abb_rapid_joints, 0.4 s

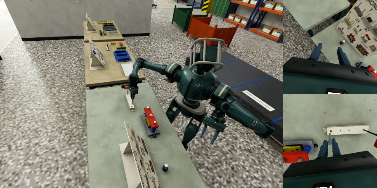R joints 82 78 -77 115 -90 95 56, 386 -364 147, 0 0 -100, -33 -94 0, 15. L joints 86 71 -58 132 -112 96 64, 442 302 298, 66 12 -74, 18 -98 0, 50. Torso joints 421. Base. Camera 1081 326 1024, -58 -49 -65, -69 73 6
T_ROB_R: MoveAbsJ [81.7,77.8,-77.0,114.9,-89.7,95.1,56.3], vmax, fine, tool0;
T_ROB_R: g_MoveTo 14.6;
T_ROB_L: MoveAbsJ [85.7,71.4,-58.0,132.0,-111.8,95.7,64.2], vmax, fine, tool0;
T_ROB_L: g_MoveTo 50.3;
Set_torso [420.8];
Set_base [0.0,0.0,0.0];

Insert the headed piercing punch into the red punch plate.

T_ROB_R: MoveAbsJ [87.8,66.5,-71.9,115.9,-83.8,104.6,58.3], vmax, fine, tool0;
T_ROB_R: g_MoveTo 0.0;
Set_base [-0.1,-0.1,0.0];
